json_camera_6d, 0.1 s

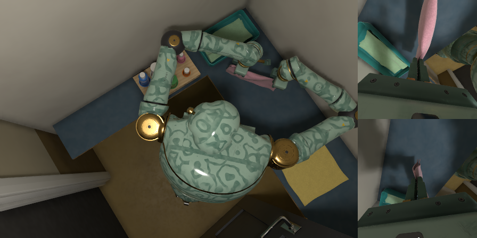R 424 -170 1330, 2 8 100, -33 94 -7, 4. L 269 -226 1339, 1 8 100, -36 93 -7, 4. Base. Camera 1472, 1 -16 -99
{"right": {"position": [0.424, -0.170, 1.330], "rotation": [0.943, 0.330, -0.044, -0.332, 0.941, -0.069], "gripper": 0.004}, "left": {"position": [0.269, -0.226, 1.339], "rotation": [0.932, 0.361, -0.042, -0.363, 0.929, -0.075], "gripper": 0.004}, "base": [0.000, 0.000, 0.000]}

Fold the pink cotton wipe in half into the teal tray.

{"right": {"position": [0.418, -0.197, 1.332], "rotation": [0.970, 0.242, -0.026, -0.243, 0.970, -0.033], "gripper": 0.006}, "left": {"position": [0.256, -0.241, 1.338], "rotation": [0.968, 0.249, -0.024, -0.249, 0.968, -0.025], "gripper": 0.000}, "base": [0.000, 0.000, 0.000]}
